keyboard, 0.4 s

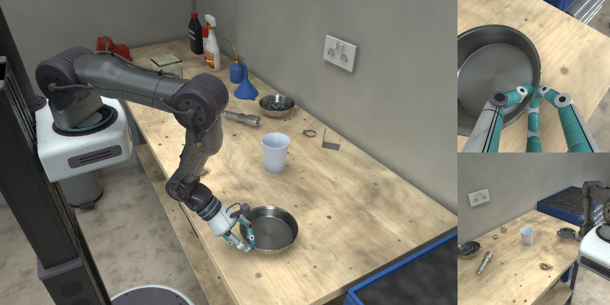R 27 683 553, 66 71 -23, -65 39 -65, 0, tips 0 -9 123, 3 2 121, -5 3 121. Camera 711, -2 58 81, 100 3 0

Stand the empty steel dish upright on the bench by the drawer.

> a1 r2 s1 z25 thumb 0 -26 4 index 26 15 7 middle -24 13 7
